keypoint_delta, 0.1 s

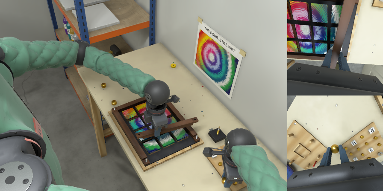R 276 918 525, -1 100 0, 4 0 100, 24. L 41 918 741, 0 100 0, 33 0 -94, 21. Base. Camera 1029, -1 70 72, 100 1 0

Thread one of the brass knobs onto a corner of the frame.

R500500500500500524499500477 L513510467496501521506501480
